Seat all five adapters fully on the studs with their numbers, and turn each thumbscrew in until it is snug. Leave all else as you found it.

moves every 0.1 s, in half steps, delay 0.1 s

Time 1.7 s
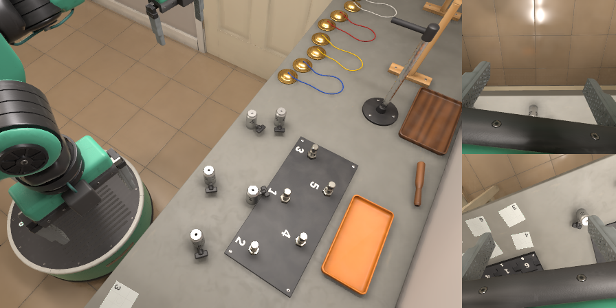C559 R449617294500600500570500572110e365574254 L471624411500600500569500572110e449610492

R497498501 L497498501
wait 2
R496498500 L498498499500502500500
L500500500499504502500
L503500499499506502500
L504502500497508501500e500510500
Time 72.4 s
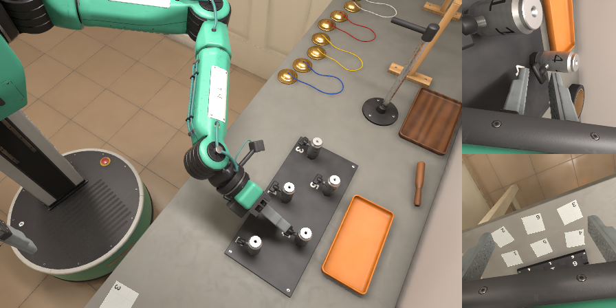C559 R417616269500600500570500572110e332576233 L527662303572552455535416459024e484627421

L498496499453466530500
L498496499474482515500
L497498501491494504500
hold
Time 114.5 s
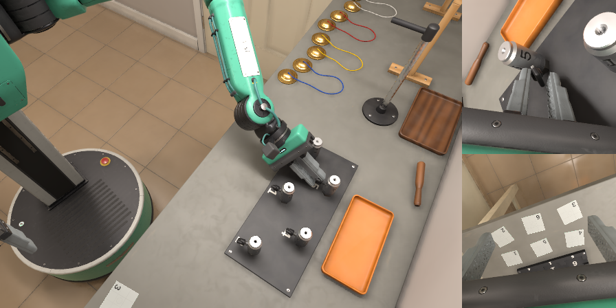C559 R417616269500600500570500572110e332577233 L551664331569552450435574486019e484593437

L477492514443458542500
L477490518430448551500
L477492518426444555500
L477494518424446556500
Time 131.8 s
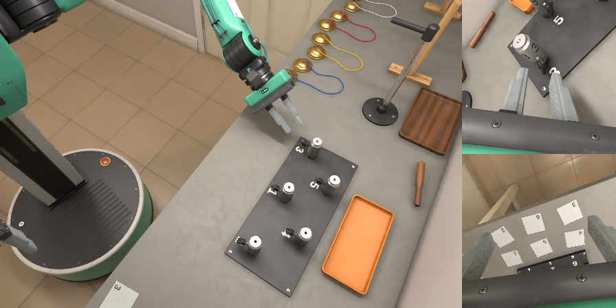C559 R417616269500600500570500572110e332575233 L539655363560551438426566483026e464600477

hold
hold
hold
hold
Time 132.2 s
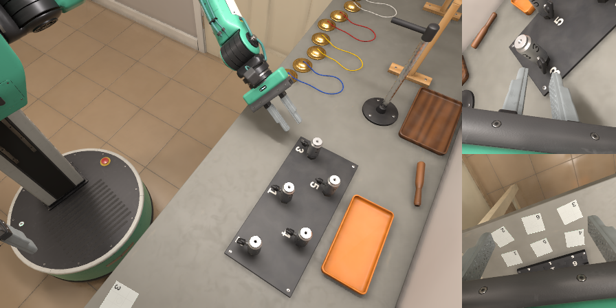C559 R417616269500600500570500572110e332576233 L538655363560551438427566483026e464601477

hold
L497484501490488515540
L497468501481474531540e503500499
L496458502477468537540e503504499
L496458502473464542540e504502498
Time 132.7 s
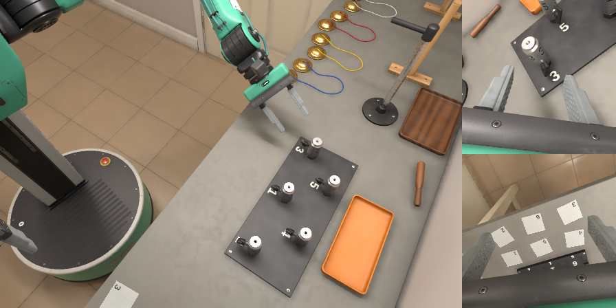C559 R417616269500600500570500572110e332576233 L538650364559555441420548464076e463601477

Re504502500 L496454502471462546534e506500494
L497454501472462544500e509494494
L497462501476466539500e508490491
L496466500480474532500e507494493
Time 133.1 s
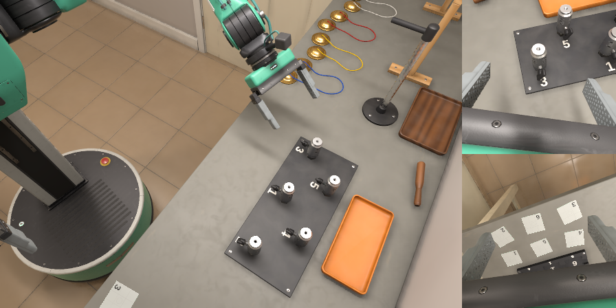C559 R417616269500600500570500572110e332576233 L538641364555563445425510435110e464601477

L496478500488486519500
hold
L497496501500500500500
hold
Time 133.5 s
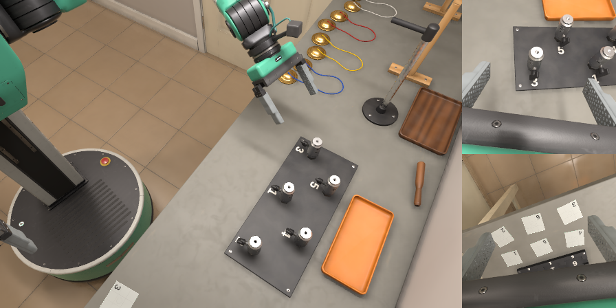C559 R417616269500600500570500572110e332576233 L538639364553565445428500430110e464601476

hold
hold
hold
hold
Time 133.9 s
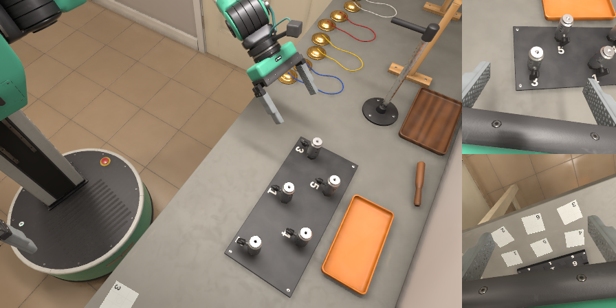C559 R417616269500600500570500572110e332576233 L538639364553565445428500430110e464601476

hold
hold
hold
hold
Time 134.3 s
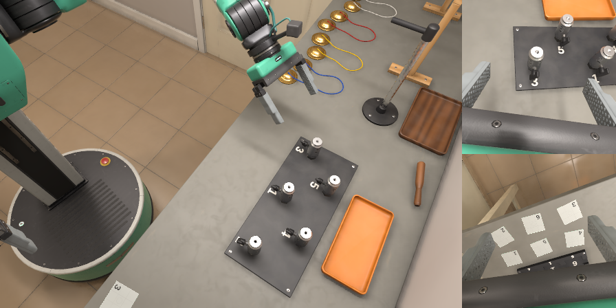C559 R417616269500600500570500572110e332576233 L538639364553565445428500430110e464601477

done
